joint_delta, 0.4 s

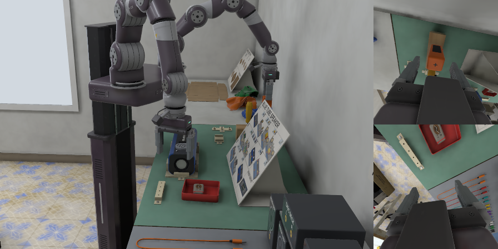R joints 33 15 45 100 0 20 -124, 330 -360 210, 0 0 -100, 100 1 0, 94. L joints 26 42 13 88 0 36 -6, 465 388 233, 1 1 -100, 34 -94 0, 78. Torso joints 851. Base. Camera 804 -1381 697, -37 87 -33, 92 39 1

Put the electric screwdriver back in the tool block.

L499354519634500497501500 B500500500
